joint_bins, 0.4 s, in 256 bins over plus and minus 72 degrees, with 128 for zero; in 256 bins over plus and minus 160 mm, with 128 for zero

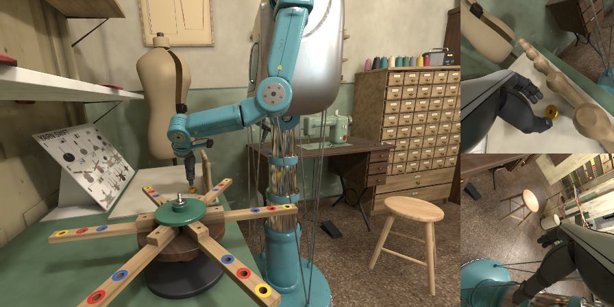R joints -31 49 -33 116 -129 81 28, 2 -254 79, 3 28 -96, -100 -4 -4, 96, tips 15 -12 123, 21 106 124, 4 106 125. L joints 9 13 -12 75 51 -71 -79, 368 166 62, -1 0 -100, -21 98 0, 40, tips 15 -19 125, 23 -74 126, 6 -74 125. Torso joints 538. Base. Camera 204 900 329, 2 -97 -24, -100 -1 -5

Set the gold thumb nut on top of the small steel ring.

128 128 128 128 128 128 128 255 128 128 128 128 128 128 128 128 128 128 128 128 127 128 129 127 107 128 128 128 128 128 128 128 128 128 128 128 128 128
